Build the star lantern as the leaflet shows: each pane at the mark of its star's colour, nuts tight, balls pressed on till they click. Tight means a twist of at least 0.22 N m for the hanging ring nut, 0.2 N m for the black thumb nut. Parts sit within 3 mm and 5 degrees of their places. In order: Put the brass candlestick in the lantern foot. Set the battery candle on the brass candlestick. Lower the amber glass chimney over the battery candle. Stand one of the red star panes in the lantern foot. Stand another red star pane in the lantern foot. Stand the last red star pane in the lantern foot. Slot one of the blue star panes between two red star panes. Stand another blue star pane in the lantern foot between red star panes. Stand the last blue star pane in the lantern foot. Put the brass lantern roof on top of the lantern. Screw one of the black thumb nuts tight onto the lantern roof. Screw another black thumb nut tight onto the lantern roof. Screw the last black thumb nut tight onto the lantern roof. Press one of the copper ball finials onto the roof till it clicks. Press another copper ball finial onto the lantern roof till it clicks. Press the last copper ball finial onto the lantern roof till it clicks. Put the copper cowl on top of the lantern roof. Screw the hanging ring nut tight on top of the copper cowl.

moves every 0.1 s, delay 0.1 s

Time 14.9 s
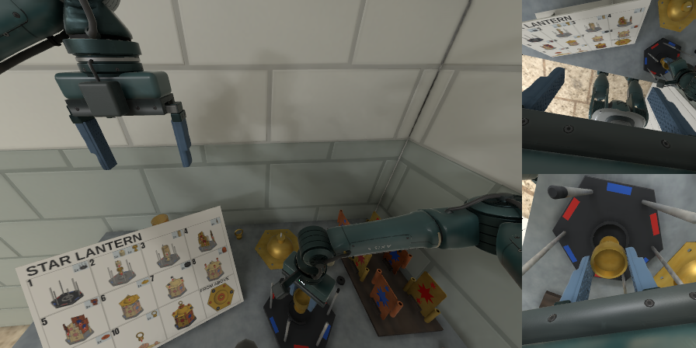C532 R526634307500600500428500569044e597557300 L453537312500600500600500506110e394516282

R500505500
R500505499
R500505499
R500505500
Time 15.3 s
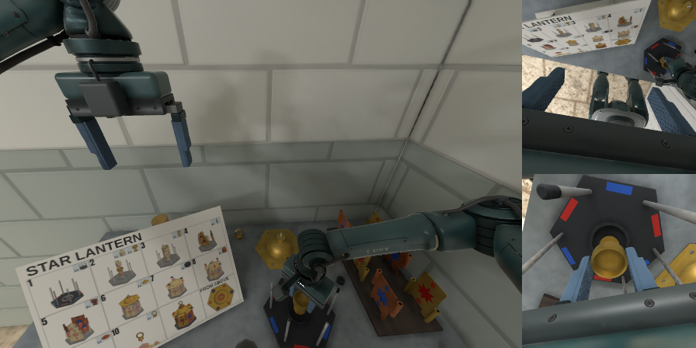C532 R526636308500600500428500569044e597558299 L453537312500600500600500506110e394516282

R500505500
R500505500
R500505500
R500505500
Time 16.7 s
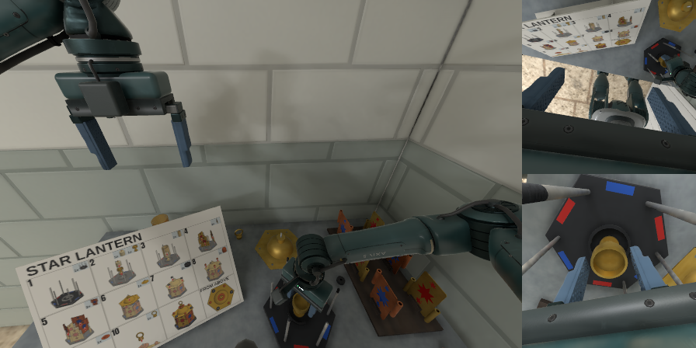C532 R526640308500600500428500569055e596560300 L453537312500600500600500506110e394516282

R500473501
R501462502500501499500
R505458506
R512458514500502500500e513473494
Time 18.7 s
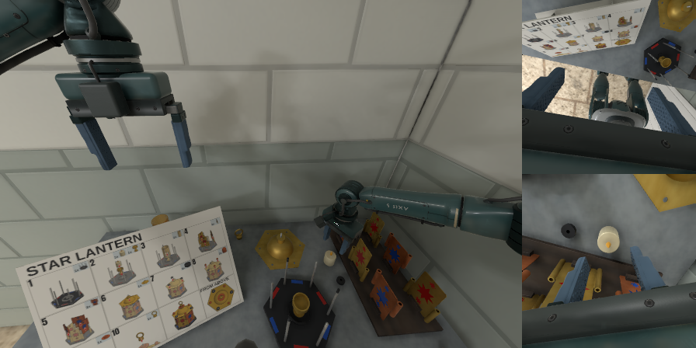C532 R561632347500600501445500584055e607554293 L453537312500600500600500506110e394516282

hold
R500509500500499500500
R500519500e496504503
R500523499
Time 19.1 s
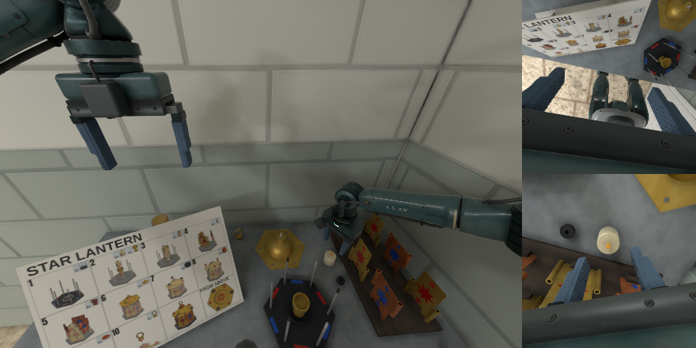C532 R561635347501600501444500583055e607555293 L453537312500600500600500506110e394516282

R500522500
R500522500
R500521500
R500518500
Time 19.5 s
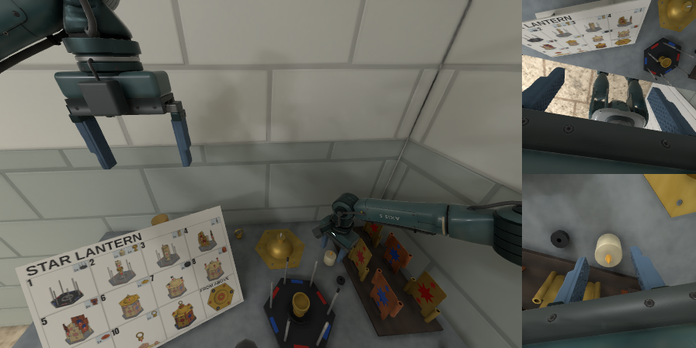C532 R561644347501600501444500583055e605558294 L453537312500600500600500506110e394516282

R500515500
R500509500
hold
R500500500
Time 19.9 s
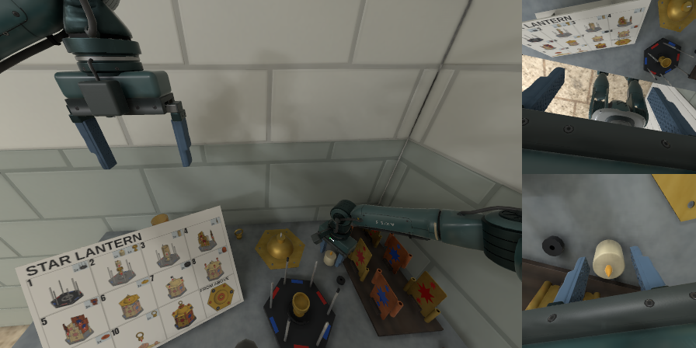C532 R561650347501600501444500583055e603561295 L453537312500600500600500506110e394516282

R500500500500500501477
hold
hold
hold
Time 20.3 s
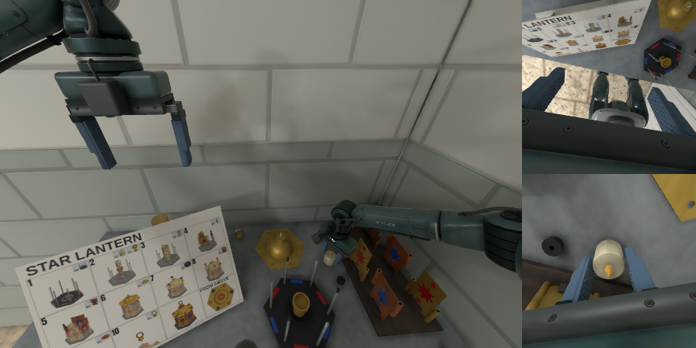C532 R561650347500600501444499583037e603561294 L453537312500600500600500506110e394516282

hold
hold
R500499500500499500494
hold
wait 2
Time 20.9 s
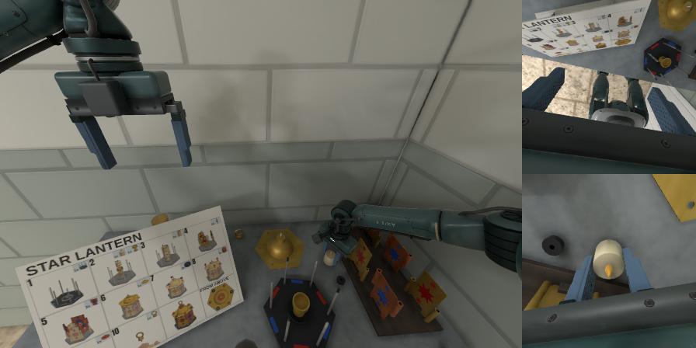C532 R561649347500600501444499583036e603561294 L453537312500600500600500506110e394516282

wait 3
R500490500
R500478500
R500466500
R500458500
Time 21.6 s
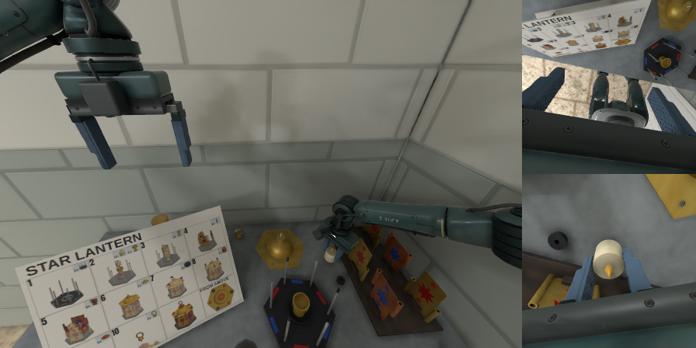C532 R561643347500600501444499583036e605559294 L453537312500600500600500506110e394516282

R499453499499501499500
R498453498
R493454493
R488456487e506480496
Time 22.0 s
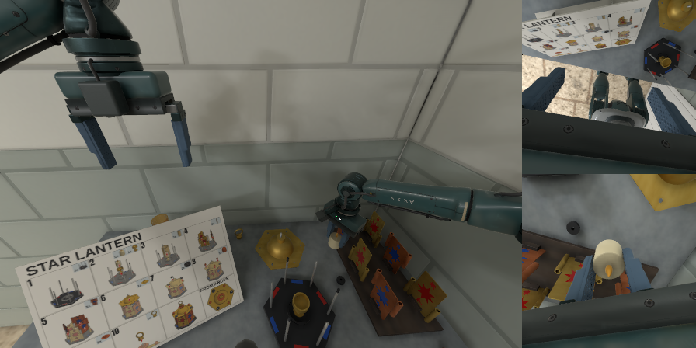C532 R560623347500600501444500583036e608551292 L453537312500600500600500506110e394516282

R480463477500501500500e504482497
R473472470
R468481464499501500500
R466486462499501500500
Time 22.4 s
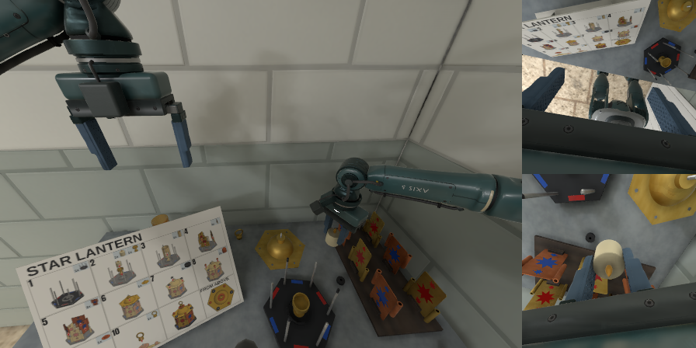C532 R550608336500600501445499584036e610544291 L453537312500600500600500506110e394516282

R466489461499501500500
R465491461500502501500
R466498461
R469507464499501500500e481500515
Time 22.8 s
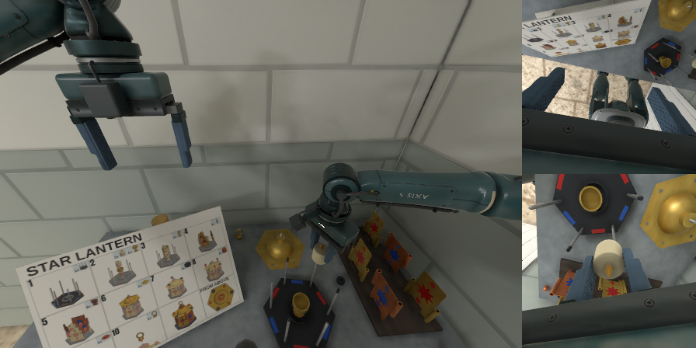C532 R535604319500600501447499585036e607542294 L453537312500600500600500506110e394516282

R476521473499501500500
R484533482
R492541490
R498540496
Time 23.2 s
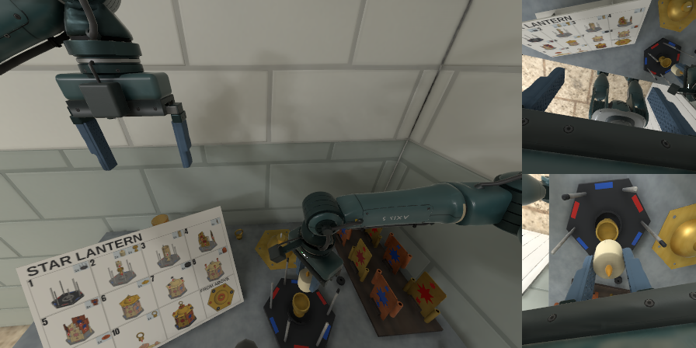C532 R526615308501600500448500585036e600546299 L453537312500600500600500506110e394516282

R500533499
R500523500
R500512500
hold
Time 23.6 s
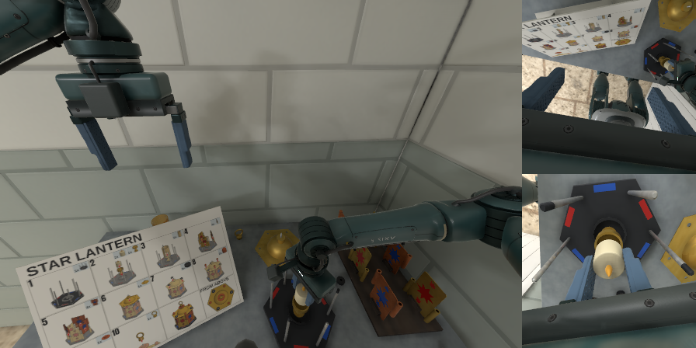C532 R526628308501600500448500585036e598554300 L453537312500600500600500506110e394516282

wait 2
R500501500
R500503500500500501500
R501505500
R501505500
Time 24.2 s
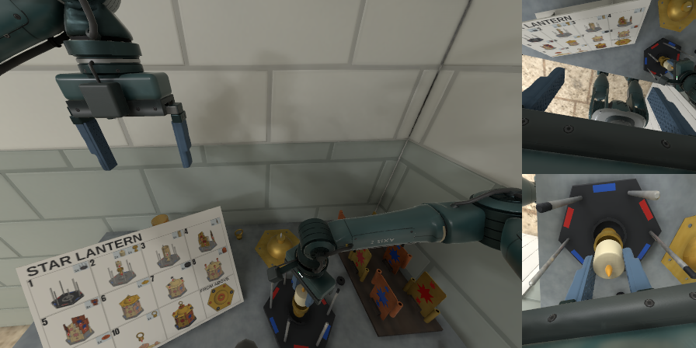C532 R526629308500600500448500585036e598555300 L453537312500600500600500506110e394516282

R500505500
R500505500
R500506500
R500506500
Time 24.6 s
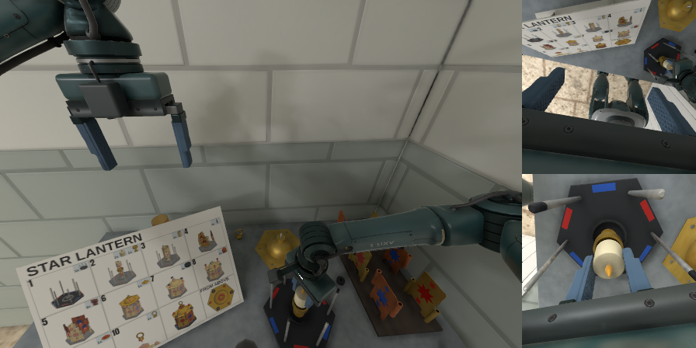C532 R526631308500600500448499585036e598556299 L453537312500600500600500506110e394516282

R500505500
R500505500
R500505500
R500505500
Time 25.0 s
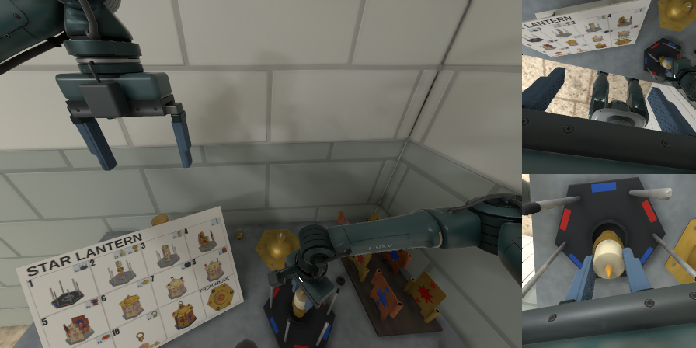C532 R526634308500600500448500585036e598557299 L453537312500600500600500506110e394516282

R500504500
hold
hold
hold
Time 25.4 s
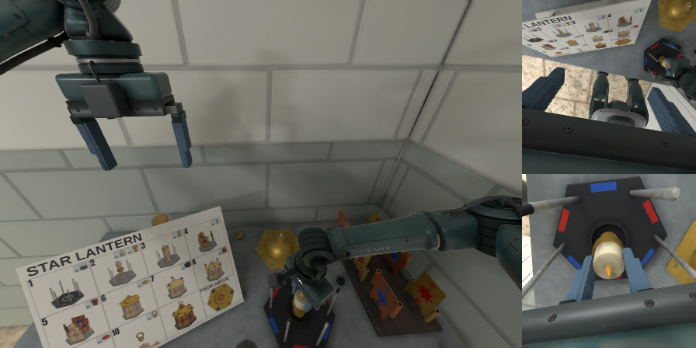C532 R526635308500600500448499585036e598558299 L453537312500600500600500506110e394516282

R500500500500500500515 L495506506501499500500e496500496
R500498500500500500512e499496502 L489513513502498500495e491499491
R500488500 L483523520503498500500e488498487
R500476501500499500500 L479531525504497500491e486500486
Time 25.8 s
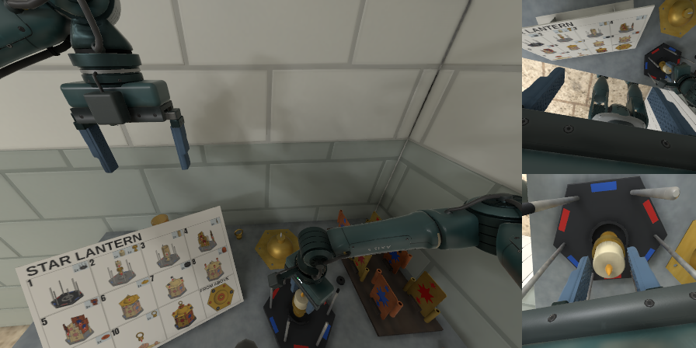C532 R526634308500600500448500585048e597557299 L450541316500600502600500508110e393516280

R503464503500498500500 L476536528504496501500e487507490
R508457508500495500500 L475537529504496501487e488515495
R519461519500488500500 L475539530505496500500e489519498
R528471530500482499500 L475540530505496500497
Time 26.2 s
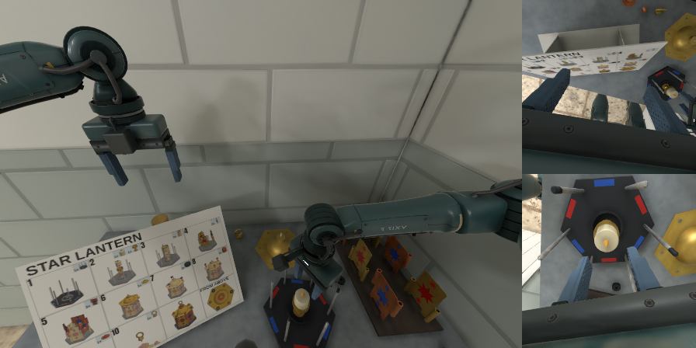C532 R528618310499600501443499582048e601549298 L440557328499600507599500513097e387519277

R535484538500478499500 L475540529505497501500
R539495541500475500500 L475539529504497501496
R540500542500474500500 L475538530504496501500
R540501542500474500500 L475539530505496501497
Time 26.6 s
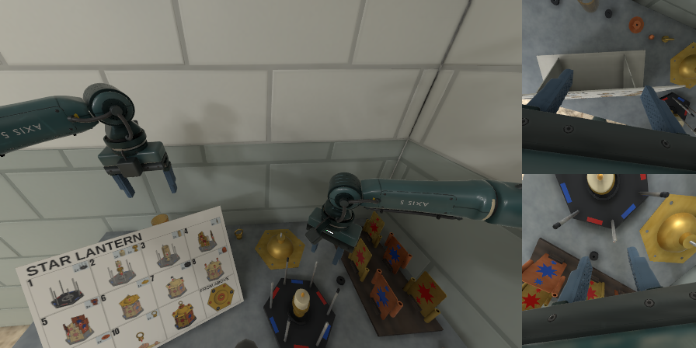C532 R544612327499600501419499558048e609544292 L429574341497599513598500518090e384527276

R539502541500474499500 L475539529505496501500
R535504537500476499500 L475539529505496501496
R523510524501484500500 L476538530505496501500
R512515512501492500500 L476539530505496501496e505515508
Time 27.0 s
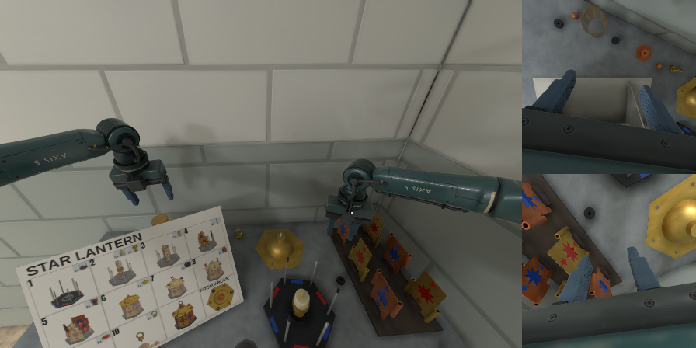C532 R560613343499600500404499526048e612545289 L418591354495598520597500524083e383535278

R505512504 L475539529505496501500e507515510
L475539529504496501497e509517510
L477538528504497501500e512518513
L481534525504497501500
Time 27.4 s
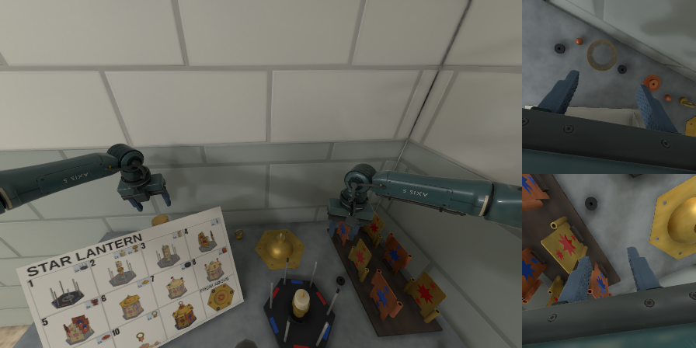C532 R562617345499600501402499522048e611547289 L407608366492597525595500530076e387542282

L488528516
L495521508502499500500
L499511503
hold
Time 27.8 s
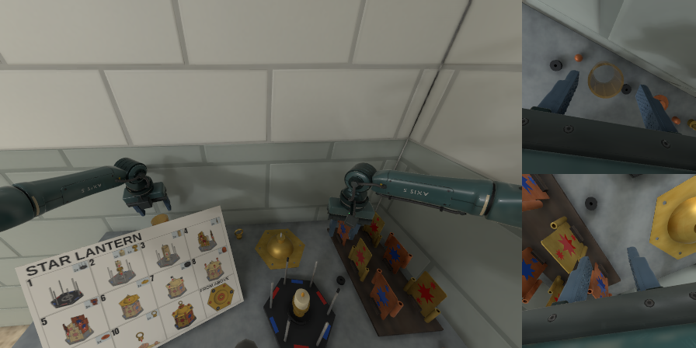C532 R562617345500600501403499522048e611547289 L402619372491596528595500532076e391549286

R500500500500499500500
hold
L500500500
L500501500
L500508500
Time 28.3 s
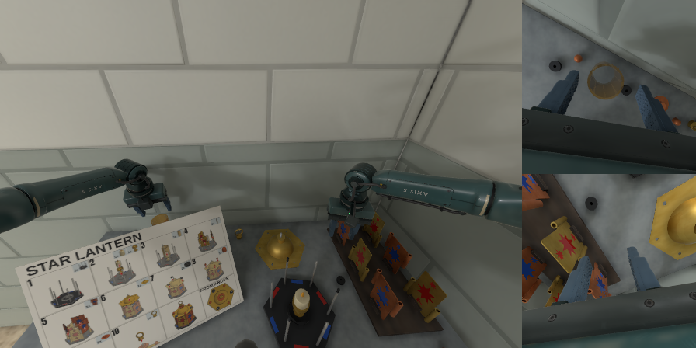C532 R562617345500600501402499521048e611547289 L402619372491596528595500532076e391549286

L499517500
L499522500
L500522500
L500520499
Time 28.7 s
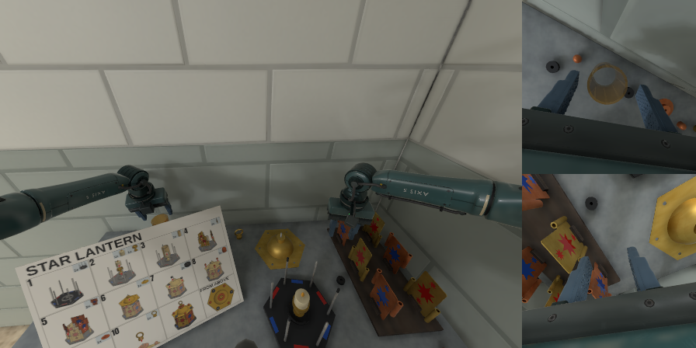C532 R562617345500600501402499521048e611547289 L402625372491596528595500532076e392552287

L500519499
L500517500
L500514500
L501508500
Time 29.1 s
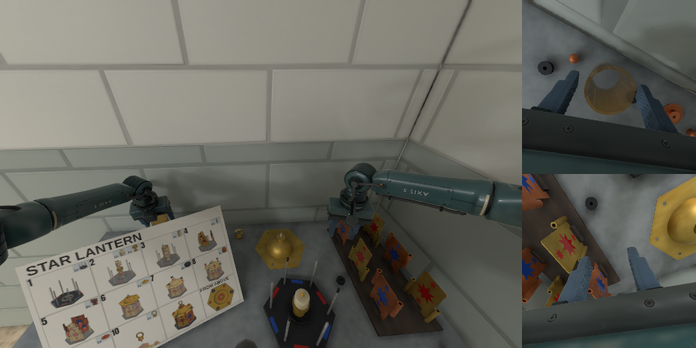C532 R562617345500600501402499521048e611547289 L402633372491596528595500532076e394556288

hold
L500500500
L500500500500499500476
hold
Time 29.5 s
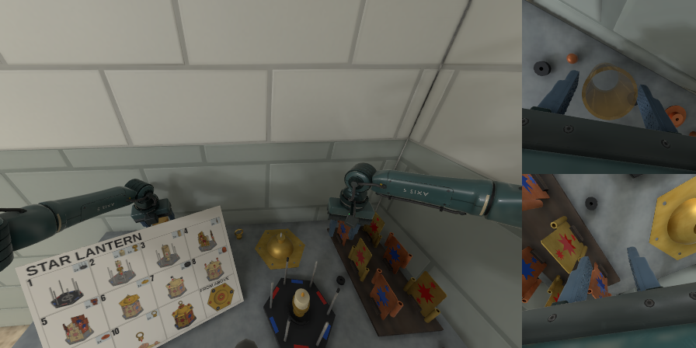C532 R562617345500600501402499521048e611547289 L402635372491596528595500532076e394557288

hold
hold
hold
hold
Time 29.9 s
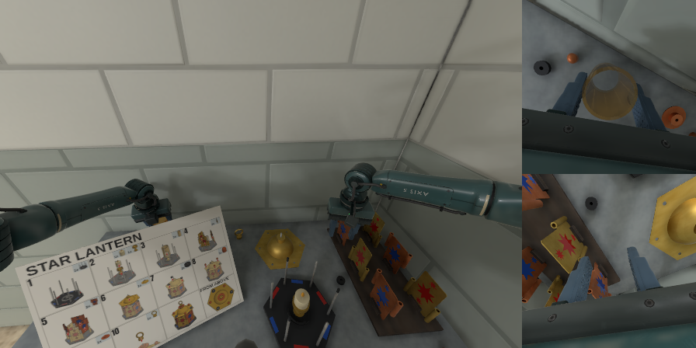C532 R562617345500600501402499521048e611547289 L402636372490596528594500533056e394557288

hold
L500500500500500500494
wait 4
L500488500
L500475500
R500500500 L500461501
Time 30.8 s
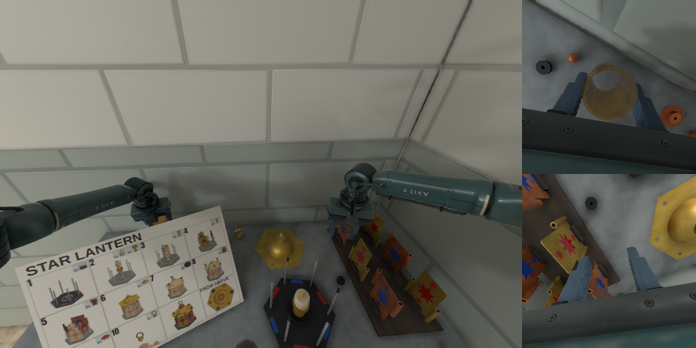C532 R562617345500600501402499521048e611547289 L402632372490596528594500533056e394556287

L500453500
L500449500
L500449500
L500449500
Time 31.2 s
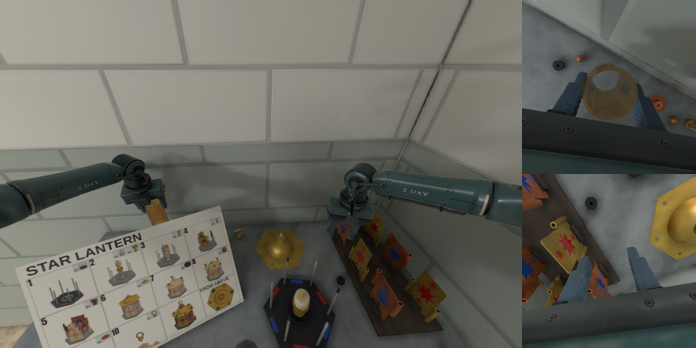C532 R562617345500600501402499521048e611547289 L402612372490596528594500533056e390548286

L500449500
L500450500
L502450500500501500500
L508451496500504501500e502476499
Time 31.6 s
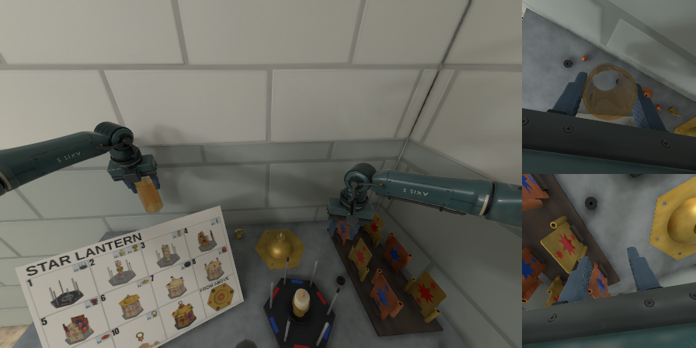C532 R562617345500600501402499521048e611547289 L402590372491596528595500533056e389539284

L517453492500506501500
L529461485500510500500
L539471480500515499500
L546480476500517500500
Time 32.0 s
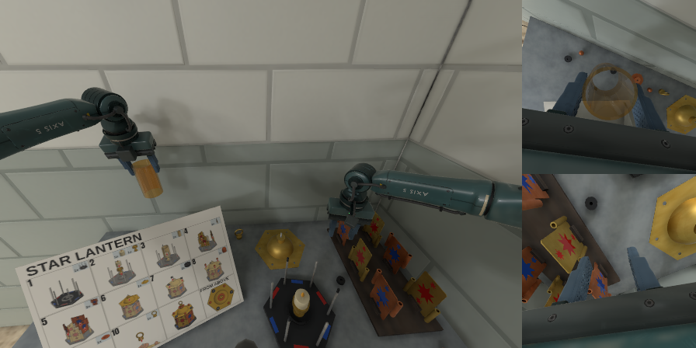C532 R562617345500600501402499521048e611547289 L412572367494595529598500521056e389530283

L550487474500519500500
L552491474500519500500
L552491473499519499500
L552491473499519499500e506492503
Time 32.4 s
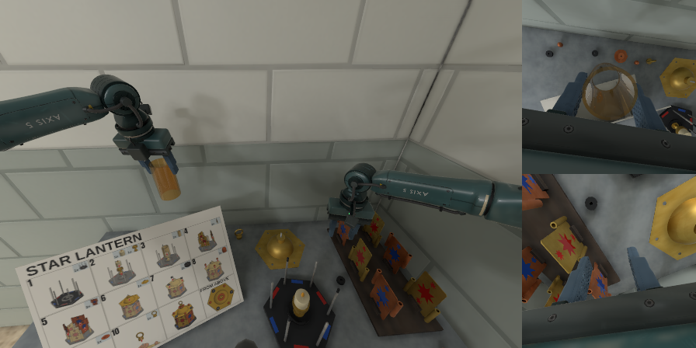C532 R562617345500600501402499521048e611547289 L433567356501595530600501493056e388527281

L552492473500520500500e509490505
L553492472500520500500
L552491472500519500500
L552491473500519499500
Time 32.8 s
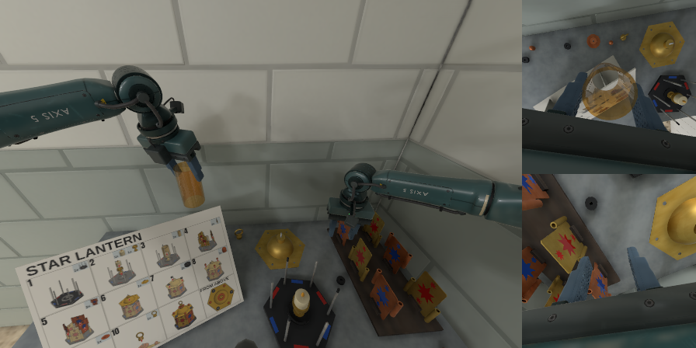C532 R562617345500600501402499521048e611547289 L456563344510595528593501464056e391523283

L551491473499519499500
L551491472499519500500
L552491471500519500500
L551491472500519500500e527490513
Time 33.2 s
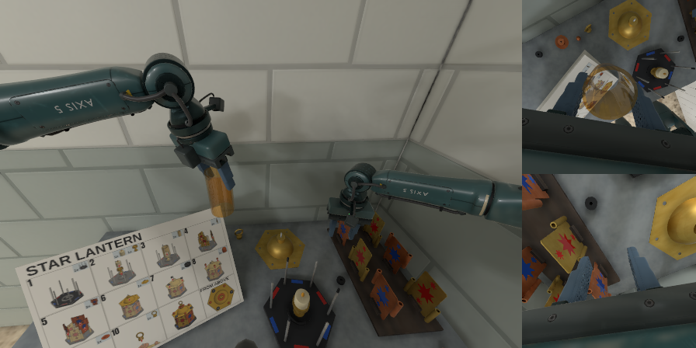C532 R562617345500600501402500521048e611547289 L478559332517596523579500439056e400521289

L551491472500520499500e530489512
L551491472500519499500
L551491472500519500500
L551492472500519500500
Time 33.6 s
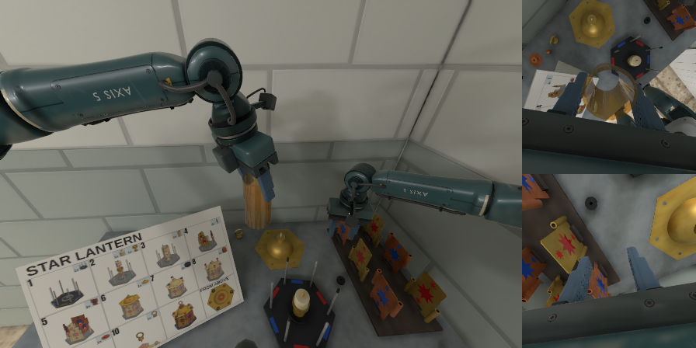C532 R562617345500600501402500521048e611547289 L500556320524596517559500419056e413517294

L549495473500519499500
L545506474500517499500
L538520478500514500500
L526533486500510500500e520512507
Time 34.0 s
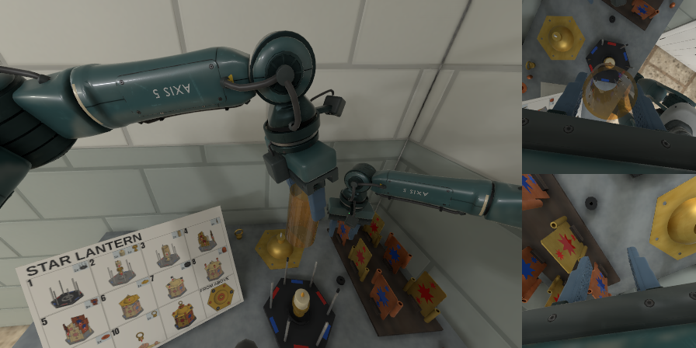C532 R562617345500600501402500521048e611547290 L521556309527596511535500406056e430516299

L513541493500505499500
L504544497500502499500
L500545499
L500545500
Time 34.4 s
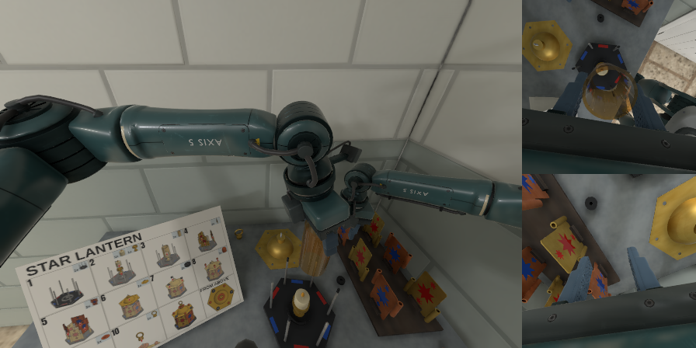C532 R562617345500600501402499521048e611547289 L526574306528596508528500404056e436523302

L500543500
L500535499
L499525499
L500512500
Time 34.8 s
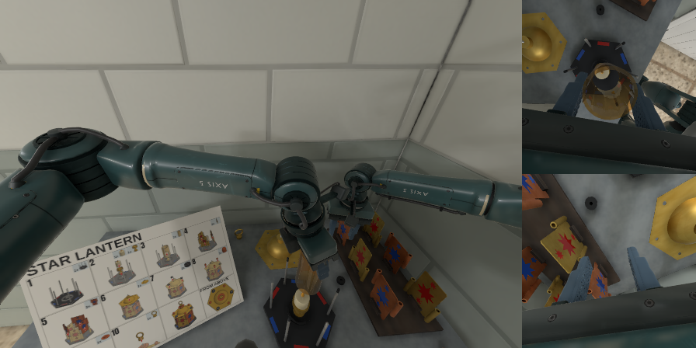C532 R562617345500600501402499521048e611547289 L526591305528596508528500404056e436532304

hold
L500500500
hold
L499501500
L499508503
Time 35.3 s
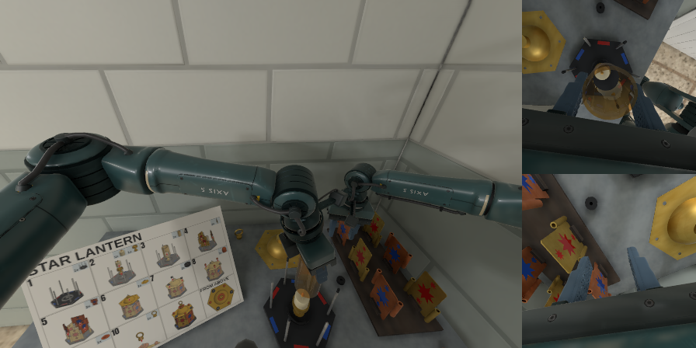C532 R562617345500600501402499521048e611547289 L526594306528596508528500404056e437533304

L500518505
L500529504
L500536501501499500500
L500539500e505516501
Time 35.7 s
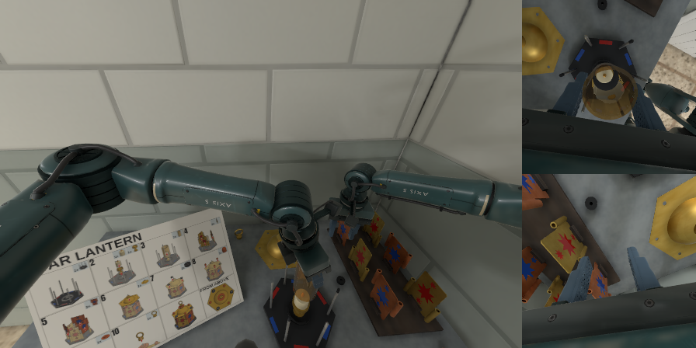C532 R562617345500600501402499521048e611547289 L526603307528596508528500404056e437538305

Re499496501 L499540500500500500500
L499539500
L500537500
L500531500
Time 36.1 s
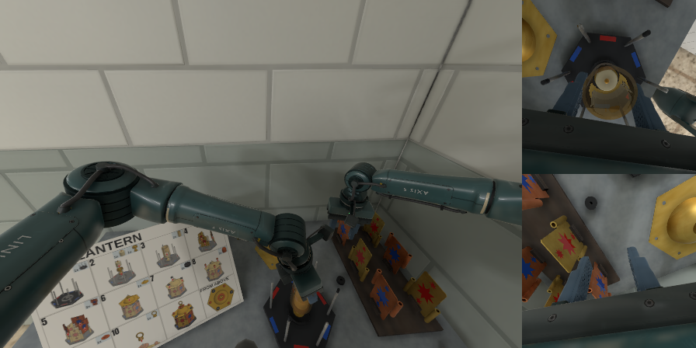C532 R562617345500600501402499521048e611545290 L526621307528596509529500404056e439545305

L500520500
L499510500
hold
hold
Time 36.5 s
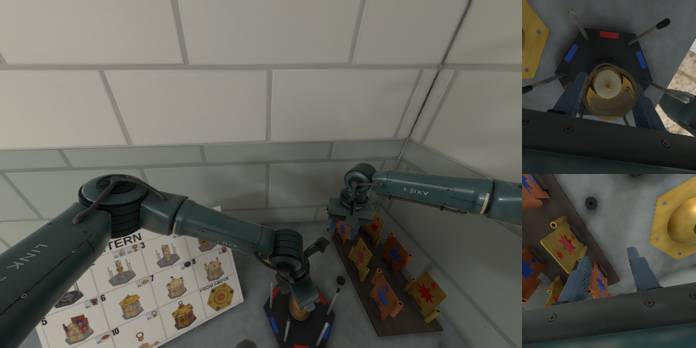C532 R562617345500600501402499521048e611546290 L526629307528596509529501404056e440551305

hold
L500501500
L501503500
L501505499
L501505500
L500505500501500500500
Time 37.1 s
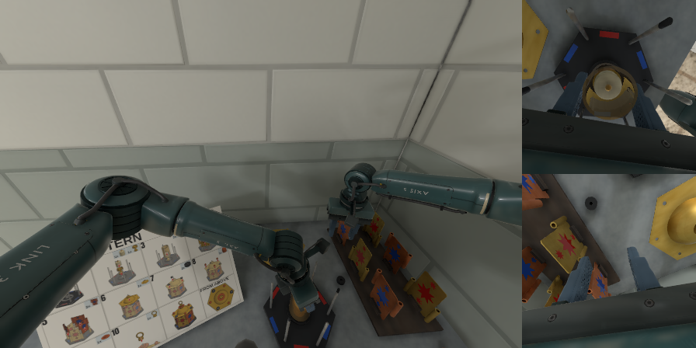C532 R562617345500600501402499521048e611546290 L526630307528596509529501404056e441552305

L500505500
hold
L500501500
hold
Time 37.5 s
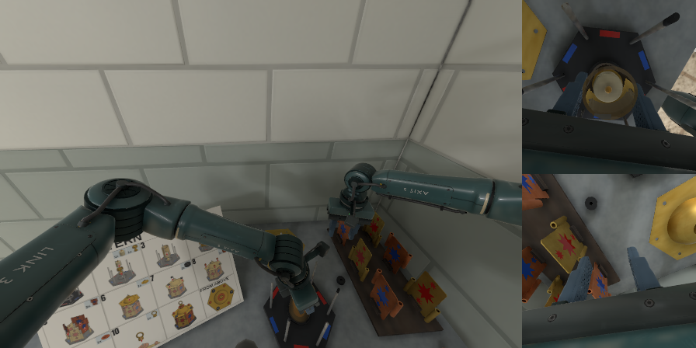C532 R562617345500600501402499521048e611546290 L526632307528596510529501404056e441553305

hold
R505497503500510500503 L500501500500500500514
R511494506500520500497 L500499500500500500512
R517494510500530500500 L500490500
R521496512500538500500 L499478500
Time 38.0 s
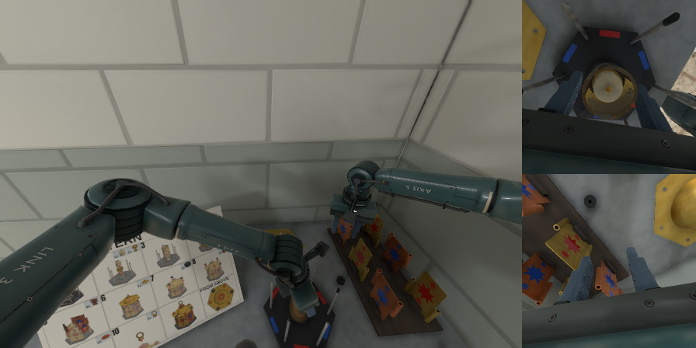C532 R565615347500600501409499541045e612545289 L526632307528596509528501404068e441553305

R523498513500542500500 L495466501500499501500
R525498514500543500496 L488459502499496502500
R525497514500544500500 L476460505498492503500
R525497514500544499500 L464464507498489504500
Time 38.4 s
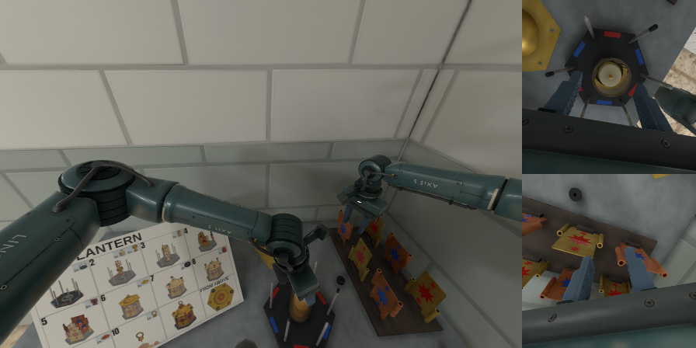C532 R575614352499600500450499587041e613546288 L522616308526596510533501405068e437545305

R524497514500544499500 L457468509498487504500
R524497514501544499496e499497502 L454471509497486505500
R525497514501544500500e499496502 L453471509497485505500
R525497514501544500500 L452471508497485505500
